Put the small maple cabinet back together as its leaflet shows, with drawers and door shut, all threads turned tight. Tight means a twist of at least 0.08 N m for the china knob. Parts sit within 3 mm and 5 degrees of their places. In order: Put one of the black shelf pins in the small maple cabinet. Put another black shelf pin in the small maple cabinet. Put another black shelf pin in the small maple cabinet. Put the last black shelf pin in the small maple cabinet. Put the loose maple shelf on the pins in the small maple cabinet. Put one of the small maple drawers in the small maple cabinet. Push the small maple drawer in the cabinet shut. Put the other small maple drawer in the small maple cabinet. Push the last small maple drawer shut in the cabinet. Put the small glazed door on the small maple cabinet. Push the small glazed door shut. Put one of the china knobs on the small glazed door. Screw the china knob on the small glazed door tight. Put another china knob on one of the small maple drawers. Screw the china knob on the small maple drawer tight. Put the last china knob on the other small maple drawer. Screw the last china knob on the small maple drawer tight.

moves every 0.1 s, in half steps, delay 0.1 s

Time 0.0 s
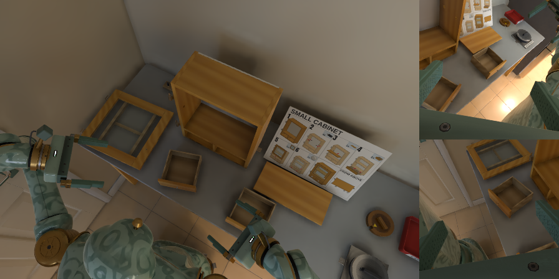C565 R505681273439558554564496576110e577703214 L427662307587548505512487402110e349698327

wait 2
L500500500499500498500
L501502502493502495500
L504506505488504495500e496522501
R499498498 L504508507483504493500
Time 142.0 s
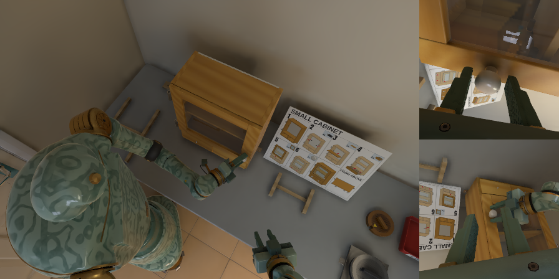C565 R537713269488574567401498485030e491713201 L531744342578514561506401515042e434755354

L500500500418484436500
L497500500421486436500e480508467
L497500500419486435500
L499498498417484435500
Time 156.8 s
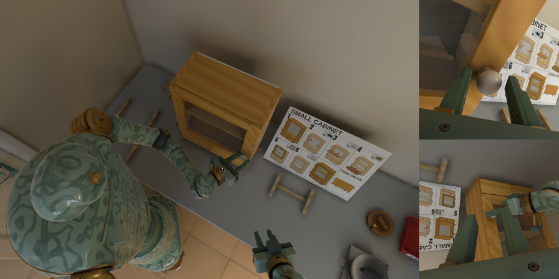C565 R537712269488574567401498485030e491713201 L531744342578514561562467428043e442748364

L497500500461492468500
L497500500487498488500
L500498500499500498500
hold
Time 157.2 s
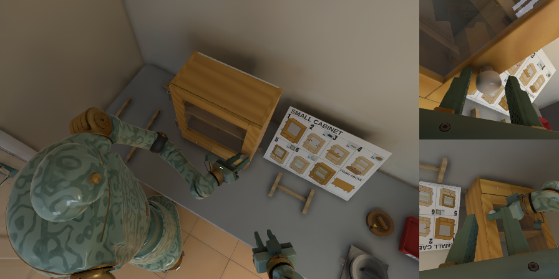C565 R537713269488574567401498485030e491713201 L531744342578514560555439443043e440750362

L499500498507500505484
L499500498535506528500
L500500500567514553500
L501498502582516564500e528470532
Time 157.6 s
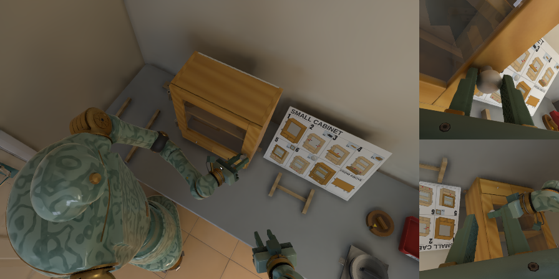C565 R536712269488574567401498485030e491713201 L531744341578514561561459432030e441750362

L500498500585516567500
L500498500585518567500
L500498500581516562500
L500498503550510539500
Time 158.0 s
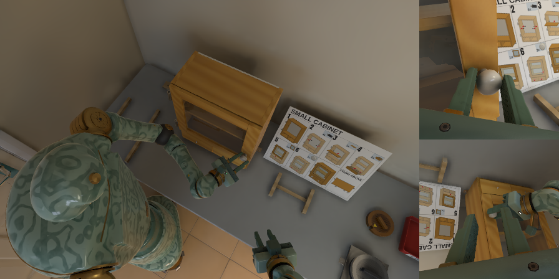C565 R537713269488574567401498485030e491713201 L531744341579514560552536423031e446744368

L500500503517502514500
L498500501
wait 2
L501500504
L502500509
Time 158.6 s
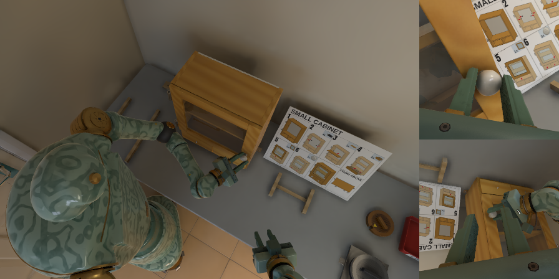C565 R537713269488574567401498485030e491713201 L531744341579514560545553428030e448741370

hold
L501500507500500500500
hold
hold
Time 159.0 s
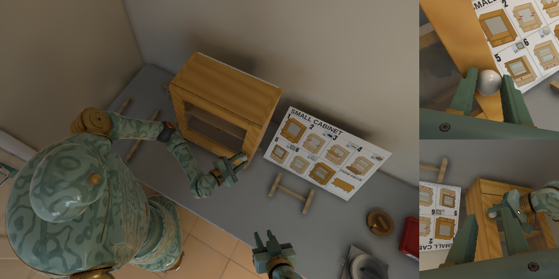C565 R536713269488573567401498485030e491713201 L531744341579514560545553428030e448741370

L501500507500498500513
L501500504
L500498503
L498498504500500500500
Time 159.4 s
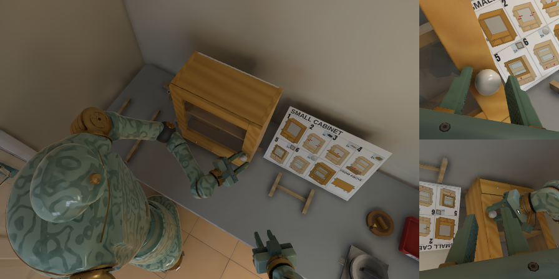C565 R537713269488574567401498485030e491713201 L531745341579514560545553428042e448741370

L497498500
L495498497
hold
hold
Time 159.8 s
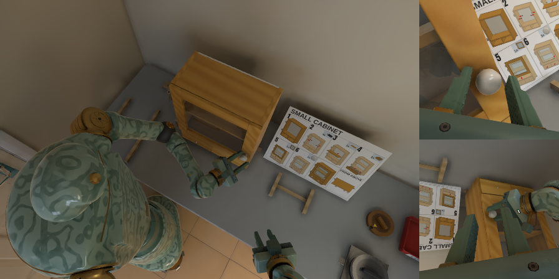C565 R537712269488574567401498485030e491713201 L531745341579514560545553428043e448741369

hold
hold
L471500488498498501500
L439504479494494502500
L413524501487484506500e445548482
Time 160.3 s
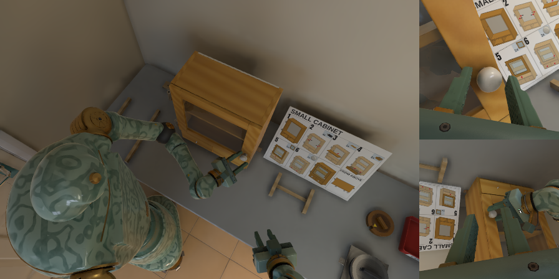C565 R537713269488574567401498485030e491713201 L528745340578515560545553428043e447743369

L399548530480476507500e423556488
L393562548475470508500e406556489
L391566555472468511500
L393568556474468512500
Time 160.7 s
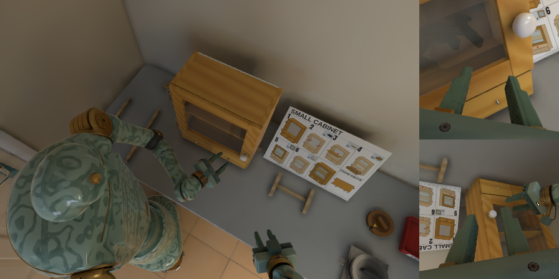C565 R537713269488574567401498485030e491713201 L508754345567529569554545429043e431754366

L393568556475466511500
L390564559474464510500
L389558562473464505500
L392548568473462502500
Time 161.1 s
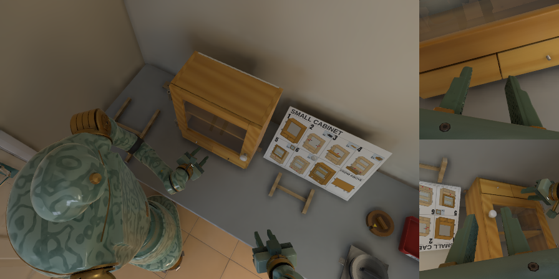C565 R537713269488574567401498485030e491713201 L485768357546548574567536435043e408761364

L393540572475462498500
L393534575475460493500e399484518
L394526579475458490500e401476520
L395524581475456490500e401468517
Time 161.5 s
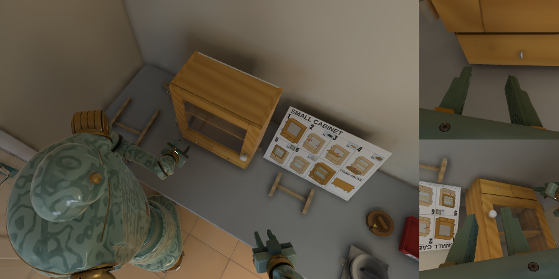C565 R537713269488573567401498485030e491713201 L461778373526563573584523450043e385760367

L401522581474456488500
L413516589470456487500
L433510600466454482500
L466502607460456479500
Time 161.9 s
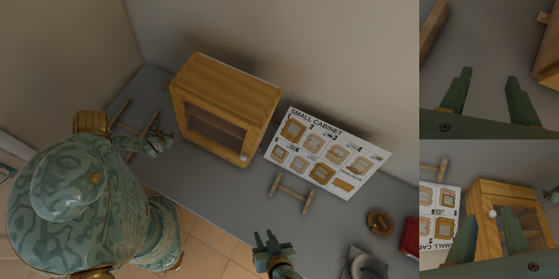C565 R536712269488573567401498485030e491713201 L440783391510576564597507476043e365751371

L495492610458458476500
L521486609456460474500
L537482606455462473500e566510551
L551482596456462474500e579502564
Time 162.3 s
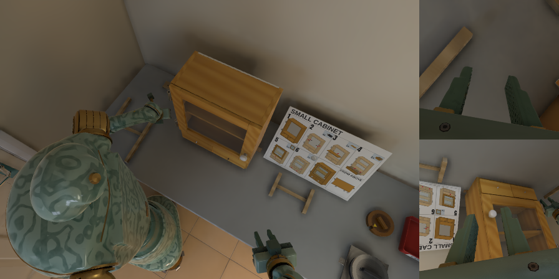C565 R536712269488574567401498485030e491713201 L438782415508591540599488510043e366750376

L565484581456462477500e589494566
L582488561456460480500e599486565
L599490544455456481500e606480558
L611496528456456486500e612476546
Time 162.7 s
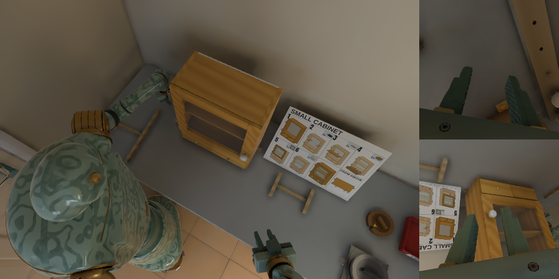C565 R536712269488574567401498485030e491713201 L452780433517598510588480544043e385749391

L615498517458458489500e614474533
L606498509464464492500e603472521
L592498505469470492500e588472513
L572500504476476494500
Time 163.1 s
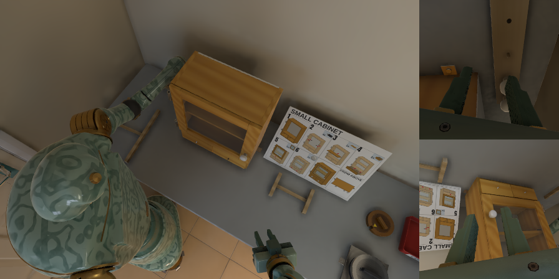C565 R537713269488574567401498485030e491713201 L476780438527595485568492573043e409743399

L551502504483482496500
L527500500493490498500
hold
hold
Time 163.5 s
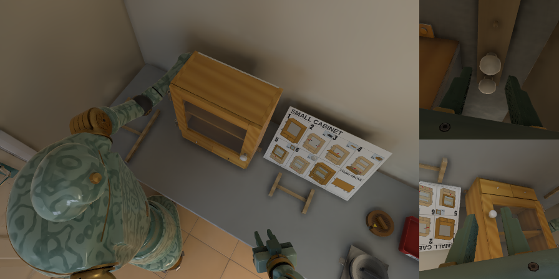C565 R537713269488574567401498485030e491713201 L488780439532592476557501582043e421738400

hold
L500500500
L500500500
L502512499
L507532496500502500500
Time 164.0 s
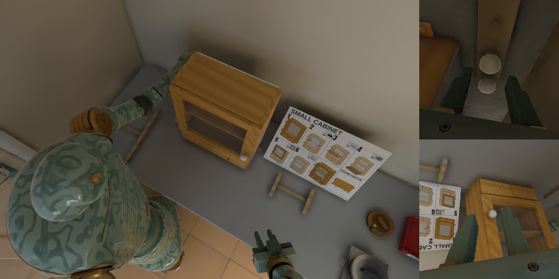C565 R537713269488574567401498485030e491713201 L488780438532592477557501582043e421738400

L510542494500504500500
L509538495
L506526495502502499500
hold
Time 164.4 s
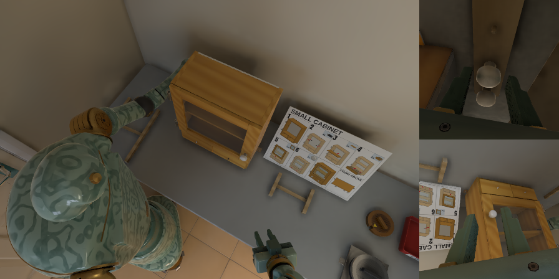C565 R537713269488574567401498485030e491713201 L490788437532592476559501581043e423739399

L499502498500500500500
hold
hold
L500498500500500500460
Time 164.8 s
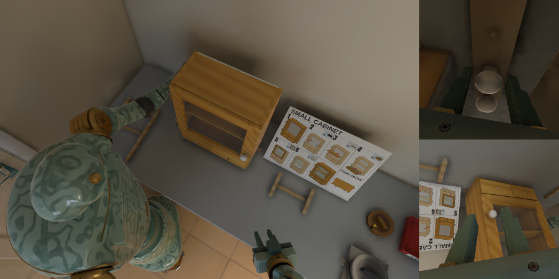C565 R537713269488574567401498485030e491713201 L490789437532592476559501580043e423739399

L500498500500500500460
L498498501500500500463
hold
L500498500
hold
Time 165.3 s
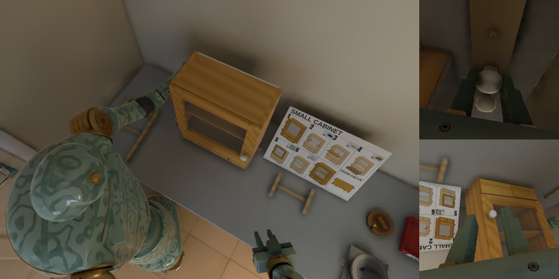C565 R537713269488574567401498485030e491713201 L490789437532592476559501580028e423739399

L500496500
L499490498
L499480498
L498470501
L486466502503500500500
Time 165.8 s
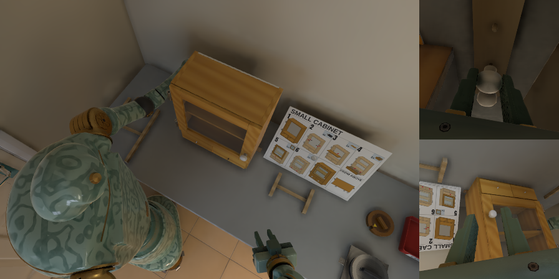C565 R537713269488574567401498485030e491713201 L490786437532592476559501581028e422739399

L462470499511500501500
L429480501522498504500e426536485
L396488503531498505500e398544474
L378496500536498505500e382542465
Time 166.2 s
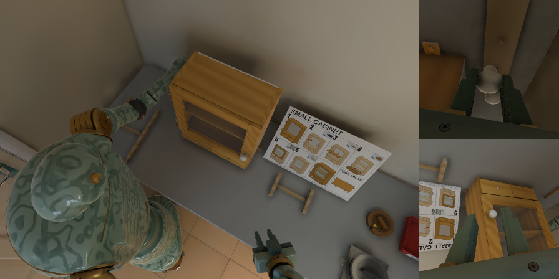C565 R537712269488574567401498485030e491713201 L479780438531594488558491581028e413743398

L373500497539498508500e378536455
L375502487543498513500e384528442
L379504467545500519500e386522427
L394506442549504526500e398516419
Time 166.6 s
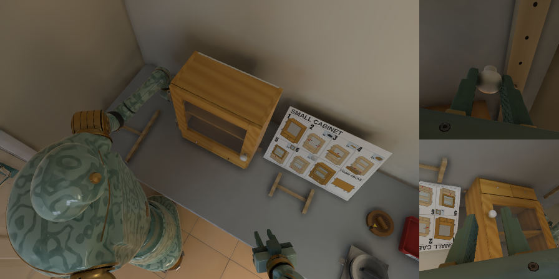C565 R537712269488574567401498485030e491713201 L452780436524595519558470576028e387751388

L415508418549508535500e415510420
L433508402547510539500e433504423
L445506394544510539500
L464504388544512536500
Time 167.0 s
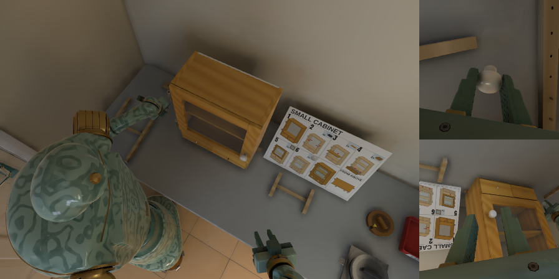C565 R537712269488574567401498485030e491713201 L434780417503586552571462559028e368753371

L488502386543518531500
L521498387539526524500
L554494395532532515500
L580492404525536510500e557526493
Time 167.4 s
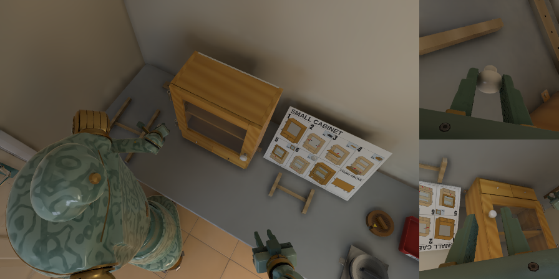C565 R536713269488574567401498485030e491713201 L435780393498566575586463535028e364754359

L597490410520540504500
L605488417517542501500
L605490417517540501500
L604490415517540501500
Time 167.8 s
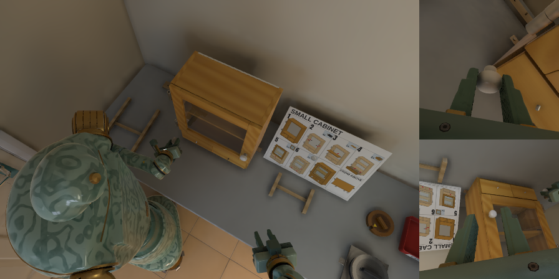C565 R537713269488574567401498485030e491713201 L456777374519555582593462504028e378760358

L607490415517542501500
L609494418516540500500e596508504
L610500423516536500500e601502500
L613508431511530501500e600496490
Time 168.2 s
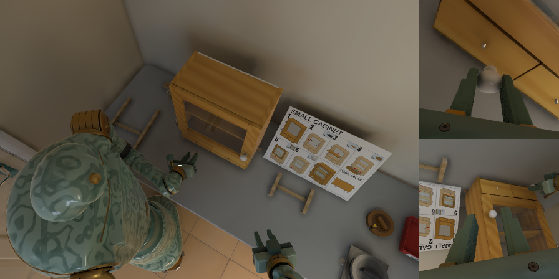C565 R536713269488574567401498485030e491713201 L479776356542545579589464473028e397763357

L613514438508524501500e600488484
L605518453506518500500
L593520467506514500500
L573516487503510500500
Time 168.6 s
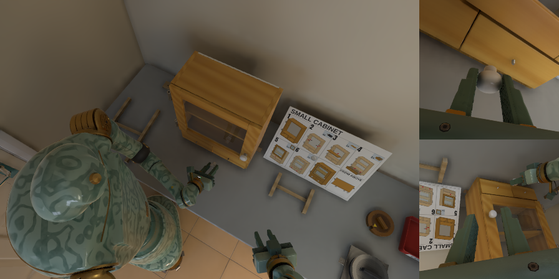C565 R537713269488574567401498485030e491713201 L502779344554540575584467457028e418761354

L552508508500508500500
L530502516
L512500511
L503500503
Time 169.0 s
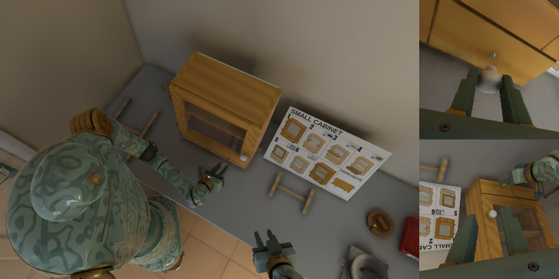C565 R537712269488574567401498485030e491713201 L512781345557539572582467453028e427758354

hold
hold
L504500507503498500500
L509500513504496502500
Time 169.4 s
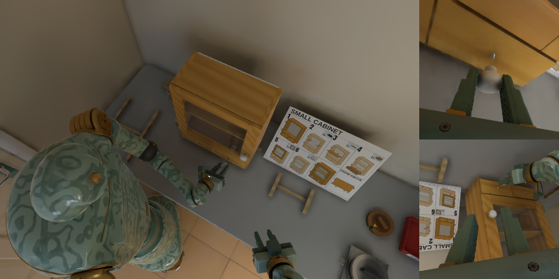C565 R537713269488574567401498485030e491713201 L512781345557539573582467453028e427758355

L510498515
L509498513
L506498513
L505500512
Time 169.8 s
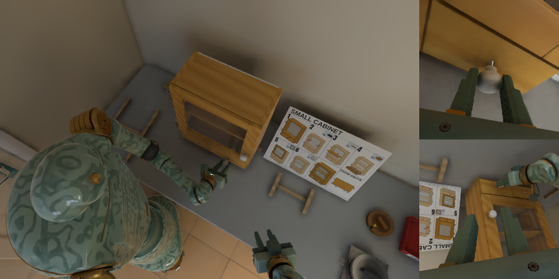C565 R537713269488574567401498485030e491713201 L514781348555538574583469454028e429757355

L505500509
L505500509
hold
hold
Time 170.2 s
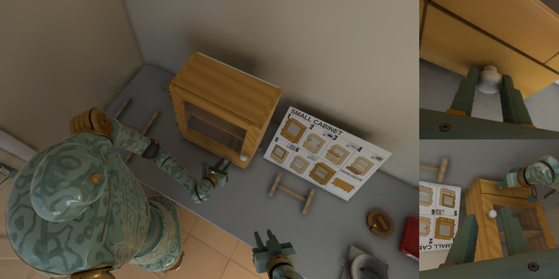C565 R536712269488574567401498485030e491713201 L515781350556538574583469454028e430756357

hold
L500500500523518533509
L500500500546534566500
L502500499557542578500e529480533
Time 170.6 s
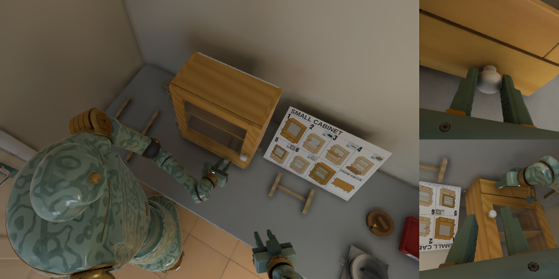C565 R536712269488574567401498485030e491713201 L515781350555539574582489444030e430756358

L500498500557544578500
L501498502557544578500
L501498502557542578500
L500498500558542579500
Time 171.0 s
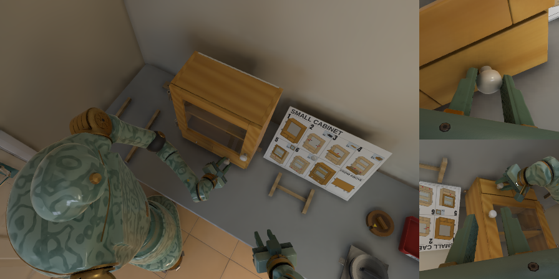C565 R537713269488574567401498485030e491713201 L515781350556539573548557433030e436752364

L500498500557542578500
L500498500557542578500
L500498500558540576500
L500498500558540576500
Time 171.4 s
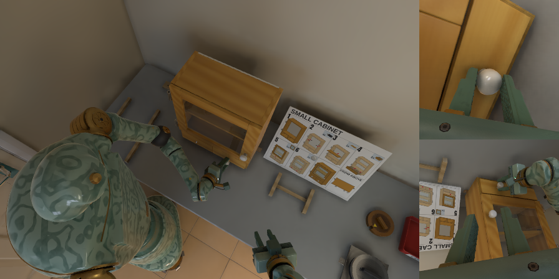C565 R537713269488574567401498485030e491713201 L515781350556539573484592463030e442747368

L500498500558540576500
L500498500558540576500e533468511
L500498500555538572500
L501498502534524545500
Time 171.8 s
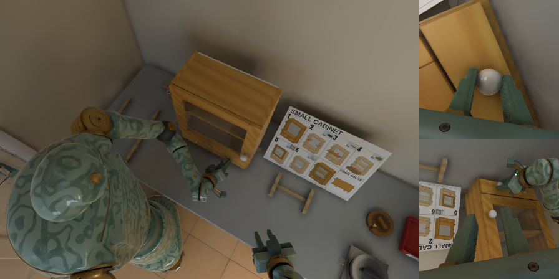C565 R537713269488574567401498485030e491713201 L515782349556539573431571515030e448741370

L501498502512508514500
hold
hold
L500498500475482466512
